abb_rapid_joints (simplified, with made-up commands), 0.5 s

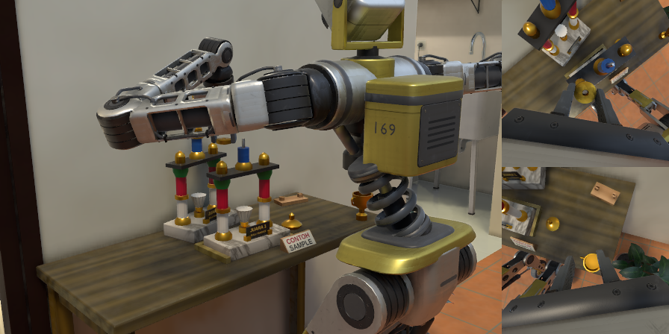R joints 84 107 -91 138 85 -59 3, 318 -340 207, 37 20 -91, 48 -88 0, 40. L joints 77 39 -60 124 84 -98 29, 382 87 292, 19 -24 -95, -78 -63 0, 36. Torso joints 365. Base. Camera -617 893 532, 72 -65 -24, -67 -74 -1
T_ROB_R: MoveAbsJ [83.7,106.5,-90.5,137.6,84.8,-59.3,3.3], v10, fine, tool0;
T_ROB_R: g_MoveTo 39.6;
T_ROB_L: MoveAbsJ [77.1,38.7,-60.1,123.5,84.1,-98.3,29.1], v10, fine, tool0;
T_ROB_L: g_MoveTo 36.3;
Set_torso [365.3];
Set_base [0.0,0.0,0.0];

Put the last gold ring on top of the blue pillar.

T_ROB_R: MoveAbsJ [83.7,106.5,-90.5,137.6,84.9,-59.2,3.2], v10, fine, tool0;
T_ROB_L: MoveAbsJ [81.3,25.2,-63.2,115.9,81.7,-99.7,34.9], v150, fine, tool0;
T_ROB_L: g_MoveTo 26.3;
